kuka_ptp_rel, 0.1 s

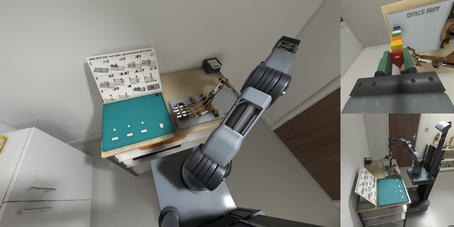R joints 57 46 53 0 81 124, 376 -494 217, -1 0 -100, 2 100 0, 29. Torso joints 466. Base. Camera 8 145 682, 54 -17 -82, -30 -95 0

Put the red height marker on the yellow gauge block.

PTP_REL {A1 -0.01, A2 -0.14, A3 0.43, A4 0.16, A5 -0.48, A6 -0.01}
GRIP(0.2)
